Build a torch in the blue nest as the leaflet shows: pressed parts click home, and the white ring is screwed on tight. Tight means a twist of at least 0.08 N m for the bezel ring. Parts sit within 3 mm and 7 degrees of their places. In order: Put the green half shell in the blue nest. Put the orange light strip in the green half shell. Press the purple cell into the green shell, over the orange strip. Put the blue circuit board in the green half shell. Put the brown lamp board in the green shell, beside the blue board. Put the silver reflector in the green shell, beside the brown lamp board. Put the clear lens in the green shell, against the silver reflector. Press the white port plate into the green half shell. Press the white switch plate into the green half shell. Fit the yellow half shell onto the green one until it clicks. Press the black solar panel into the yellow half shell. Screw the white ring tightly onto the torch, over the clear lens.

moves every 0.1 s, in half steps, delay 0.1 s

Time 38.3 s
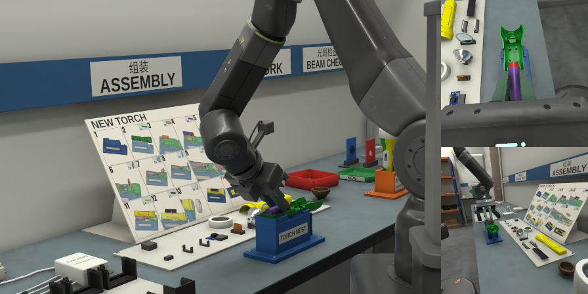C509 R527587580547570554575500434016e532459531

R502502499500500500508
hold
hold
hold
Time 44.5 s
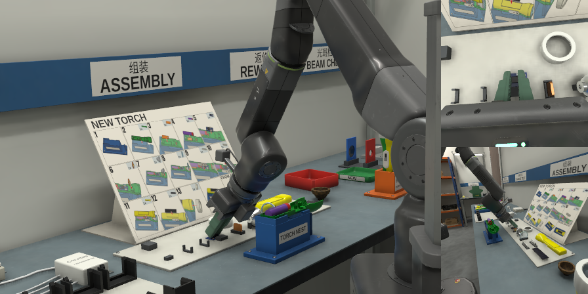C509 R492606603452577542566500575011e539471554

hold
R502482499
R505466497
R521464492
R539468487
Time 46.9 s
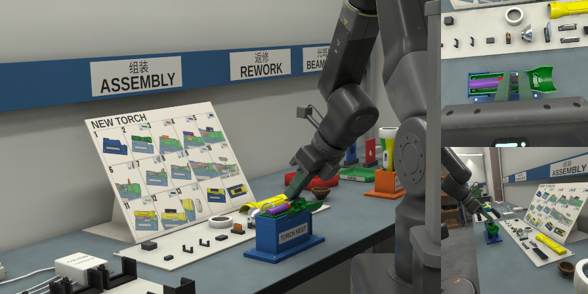C509 R534583590452577542566500575011e568449534

R502520499501500497500
R502520499
R502514499
R502508499
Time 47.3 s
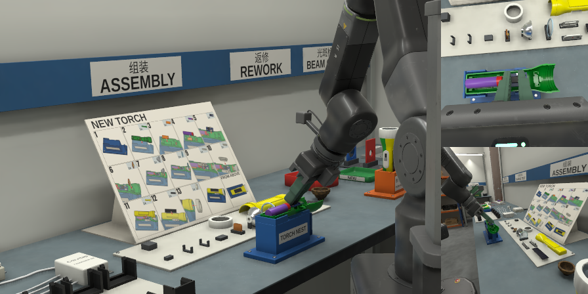C509 R534587590453578542566499575011e567451538

hold
hold
R501498497500500500510
R501498497500500500505
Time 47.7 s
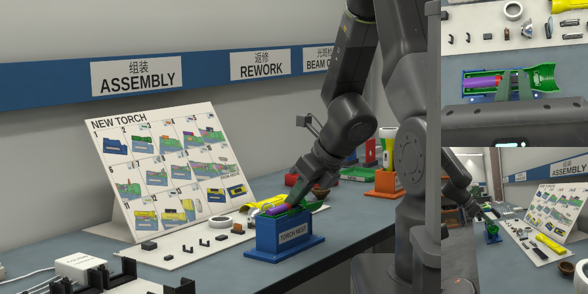C509 R534588590453578542566499575011e568451539

hold
hold
hold
hold
R500486500
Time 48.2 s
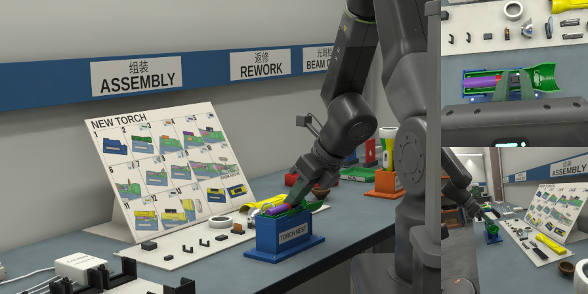C509 R534588590453578542566499575016e567451539

R498476501500502500516
R492476505502514499500
R481482515503526498500
R474494519502534496500
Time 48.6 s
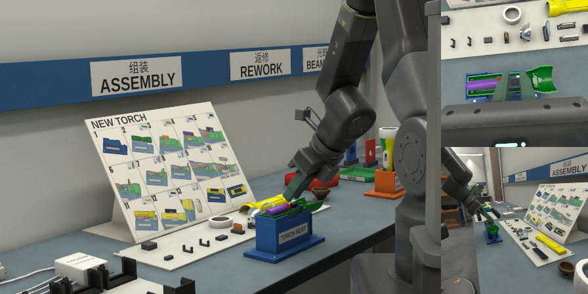C509 R533584591455578544569499572016e567449534

R472504520501538494500
R476510518500534496500
R482510513501526497500
R487508513501522497500
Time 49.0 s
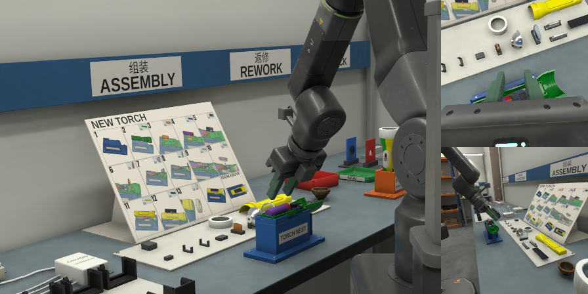C509 R527585595471579554585496552032e559450533

R482510513502526499500
R479514516503534498500
R476514518503538498500
R476514518503540498500
